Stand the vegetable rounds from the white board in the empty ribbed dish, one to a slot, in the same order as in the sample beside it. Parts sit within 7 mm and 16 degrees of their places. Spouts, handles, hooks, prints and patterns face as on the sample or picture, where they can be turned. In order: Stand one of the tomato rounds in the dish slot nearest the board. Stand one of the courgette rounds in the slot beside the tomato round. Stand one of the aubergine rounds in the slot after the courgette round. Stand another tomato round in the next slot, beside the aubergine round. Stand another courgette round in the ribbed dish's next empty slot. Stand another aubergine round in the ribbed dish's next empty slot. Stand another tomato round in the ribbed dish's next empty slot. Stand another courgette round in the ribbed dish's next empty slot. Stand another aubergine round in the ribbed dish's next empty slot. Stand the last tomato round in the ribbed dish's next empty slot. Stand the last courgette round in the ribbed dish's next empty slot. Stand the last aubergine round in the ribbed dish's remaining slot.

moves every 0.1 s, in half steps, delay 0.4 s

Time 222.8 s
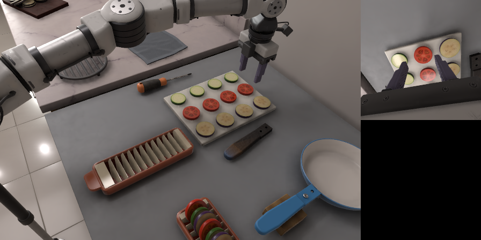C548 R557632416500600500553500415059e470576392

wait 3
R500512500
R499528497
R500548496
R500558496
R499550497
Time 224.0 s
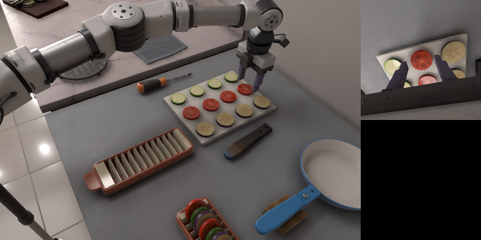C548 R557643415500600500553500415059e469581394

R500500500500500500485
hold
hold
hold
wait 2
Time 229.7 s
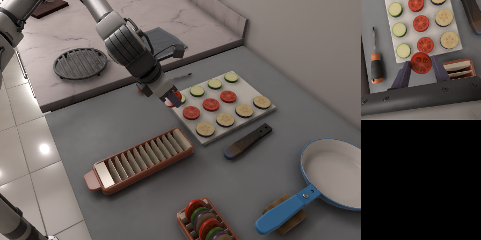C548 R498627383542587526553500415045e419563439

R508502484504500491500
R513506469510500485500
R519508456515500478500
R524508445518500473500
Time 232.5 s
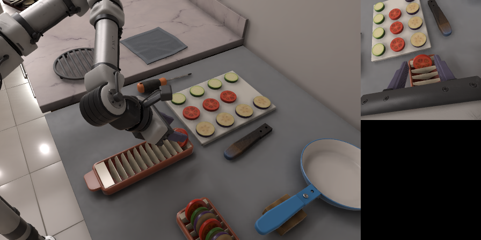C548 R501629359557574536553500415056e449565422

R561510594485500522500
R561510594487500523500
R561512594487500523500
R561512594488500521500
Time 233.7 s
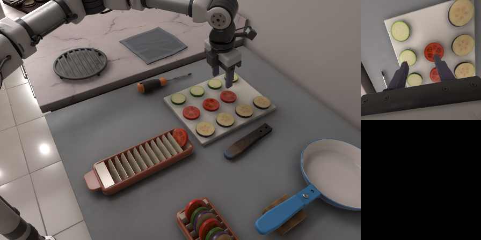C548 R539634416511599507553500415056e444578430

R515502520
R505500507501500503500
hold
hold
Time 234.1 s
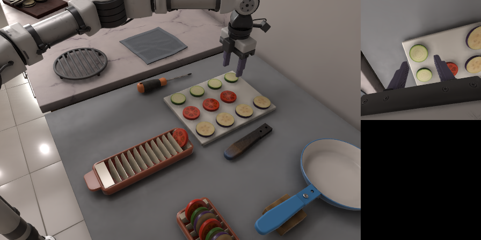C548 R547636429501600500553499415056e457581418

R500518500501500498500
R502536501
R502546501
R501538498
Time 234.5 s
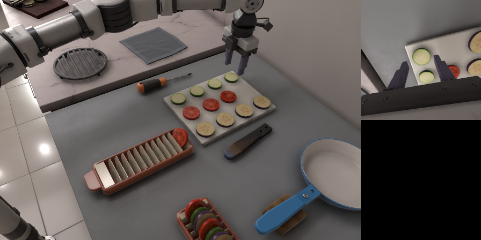C548 R548636430499600500553500415056e459581416

R500524500
hold
hold
R500500500500500500488
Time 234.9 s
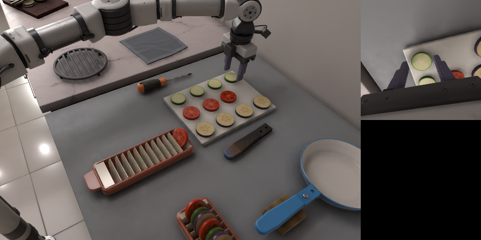C548 R548644430500600500553500415056e458585417

hold
hold
hold
hold
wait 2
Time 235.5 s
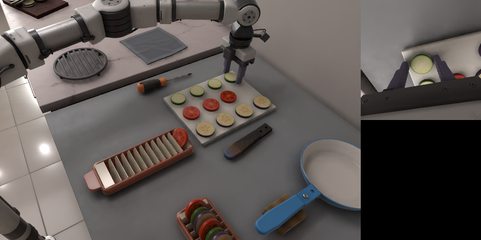C548 R548645430500600500553500415052e458585417

hold
R500486500502500496500
R499472497503500495500
R489458490507500490500
R476456477509500486500
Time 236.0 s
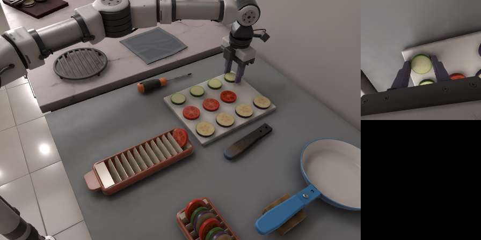C548 R548645430500600500553500415045e458585417

R453464459510500485500
R434478439510500485500
R423486429510500485500e416482555
R420488426508500484500e423486545
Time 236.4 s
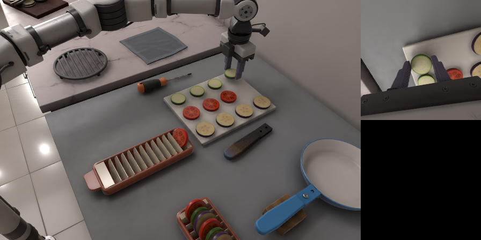C548 R546639428505600504553500415045e455582421

R420488426508500484500e432484534
R420490426510500485500
R421490424510502485500
R422488427510500485500
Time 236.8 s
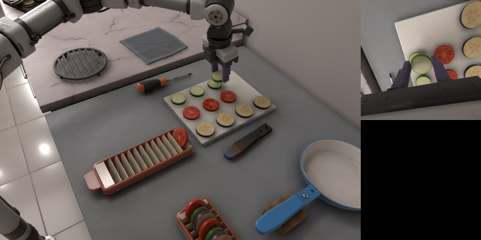C548 R531634414519598512553500415045e434576435

R422488427510500485500
R422490427510500485500
R424490428509500486500
R431490436509500486500
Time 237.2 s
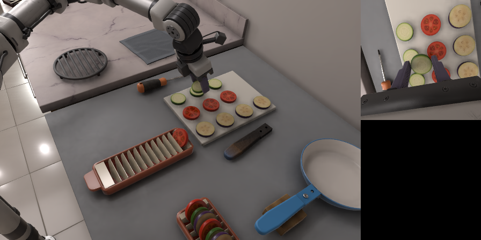C548 R514631399530594519553500415045e423571439

R448492451505500489500
R467496468503500495500
R485498484501500498500
hold
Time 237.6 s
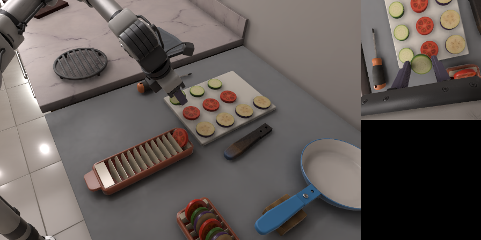C548 R498629384540588525553500415045e419566439

hold
hold
R503502493502500496500
R508502484506500492500
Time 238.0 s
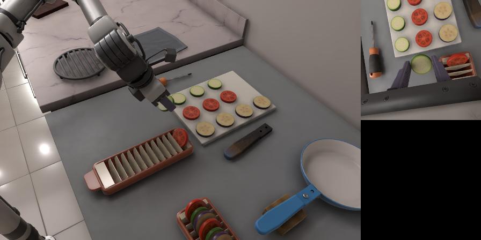C548 R494628380543587526553500415045e419565439

R517502470511500483500
R524504456514500476500
R529506445517502470500
R530504443519502469500
R529504445518500471500
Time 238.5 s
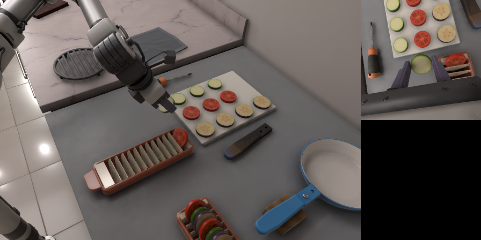C548 R495628378546584529553500415045e424564437

R523506449518500473500
R513516460511500481500
R501524471506500487500
R492530485
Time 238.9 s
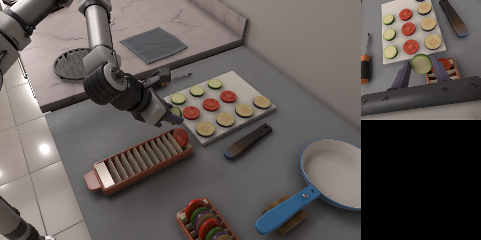C548 R501629367562569538552500415045e443563426

R487532489
R485530490e518510482
R486526491500500500507e517500484
R491514496e510496489
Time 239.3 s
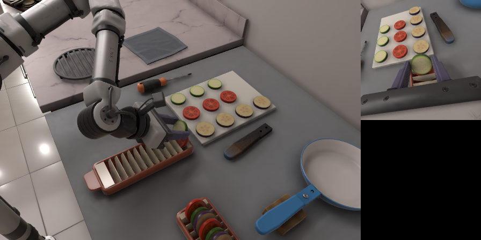C548 R503632360569558543552500415045e453565419

R496506498
hold
hold
hold
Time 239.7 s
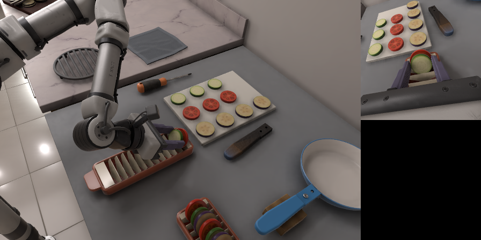C548 R500639358570557543552500415046e457568415

R495492497498500504500
R487482494496500509500
R483466489489500517500
R486452491486500524509
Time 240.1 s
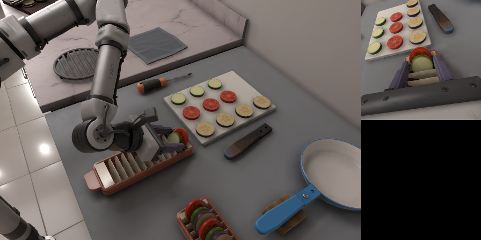C548 R500639358570557543552500415052e457568415

R500452500484500528500
R518462513485500526500
R550482531485500522500
R576500546486500520500
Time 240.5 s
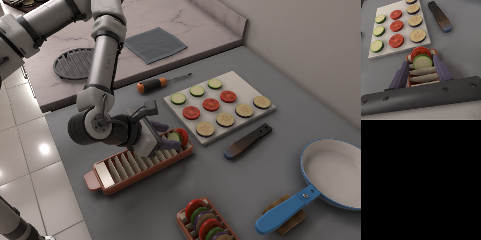C548 R497633356563567539552500415052e452565418

R588510556489500519500
R592510558489500517500
R592510558489500517500
R592510558489500517500
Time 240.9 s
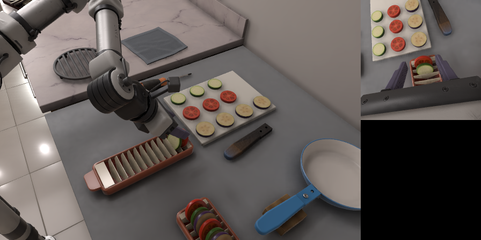C548 R506628362550581531552500415061e444565426

R592510558489500517500
R593512556489500517500
R593512556489500517500
R593510556489500517500
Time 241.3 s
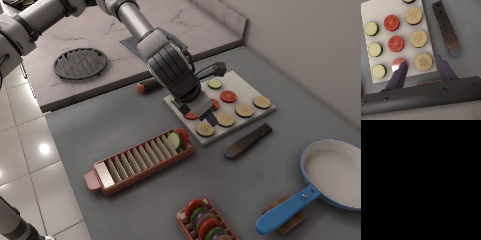C548 R525630374539589524553500415061e444570428

R593510556489500517500
R591510555489500517500
R585510550489500517500
R578508546490500515500
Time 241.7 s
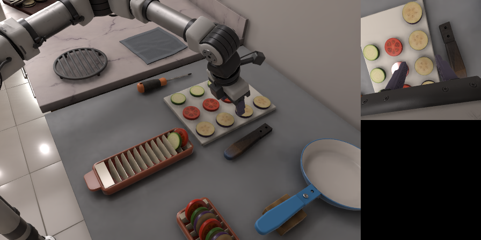C548 R542632384529594518553500415061e449574424

R559508533495502511500
R541506522497502505500
R520502510498500504500
R507500503
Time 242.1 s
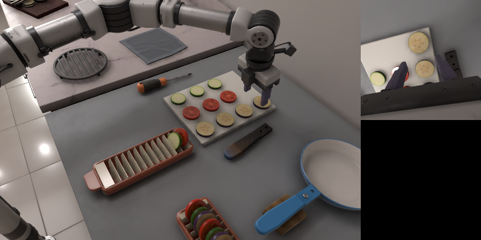C548 R560634395516598510553500415061e461579413

hold
hold
R500518500
R502538501
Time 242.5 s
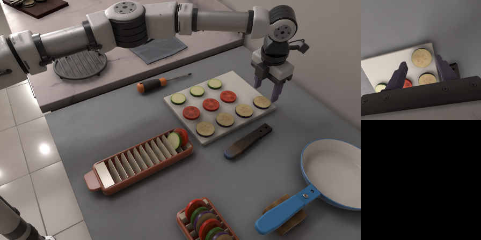C548 R568635400511599506552500415061e471581399

R502548501
R502540501501500498500
R500524500
hold
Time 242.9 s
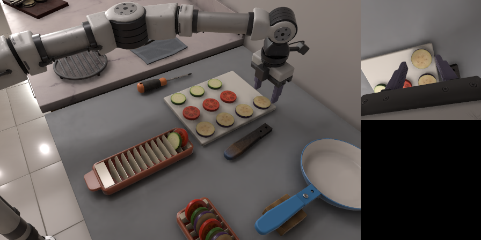C548 R568639400512599507552500415061e471583399

hold
R500500500502500501488
hold
R501500498500500500500
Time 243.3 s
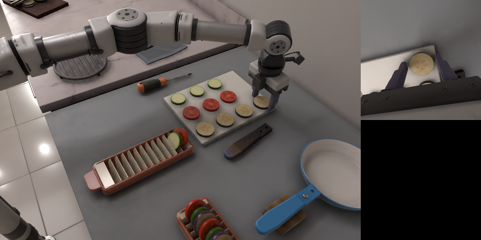C548 R568644400512599507552500415061e471586400

R500500500
hold
hold
hold
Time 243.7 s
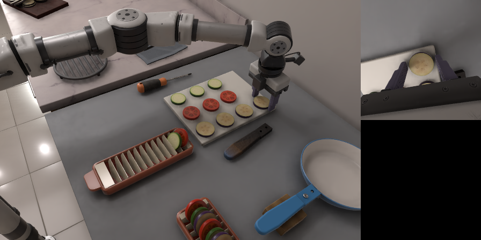C548 R568645400512599508552500415061e471586399

hold
R500488500501500498500
R498472499503500495500
R485456495508500488500
R465452490510500485500
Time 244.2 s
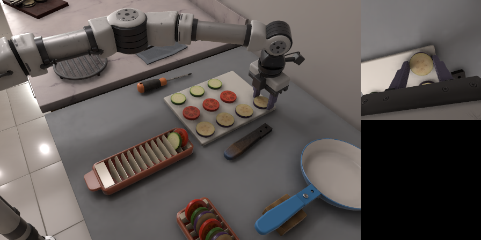C548 R568644400512599508552500415051e471586400

R439464484510500485500
R418480476510500485500
R403488471510500485500
R396490467510500485500
